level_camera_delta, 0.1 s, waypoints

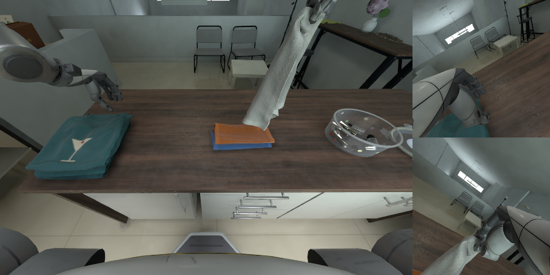R 230 41 397, 5 92 38, 11 -39 92, 1, tips 16 34 134, 25 51 135, 7 52 136, -11 51 132. L -331 288 419, 15 99 8, 1 8 -100, 42, tips 14 -22 134, 25 -80 135, 7 -80 135, -11 -80 131. Base. Head 0 49. Camera 1379, 0 75 66, 100 0 0

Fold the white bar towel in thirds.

R453500512500503500499t505540481i492478488m499487492r500501500 L500499500501500501499t500501500i499500500m500499500r500500500 B500500500 E504498
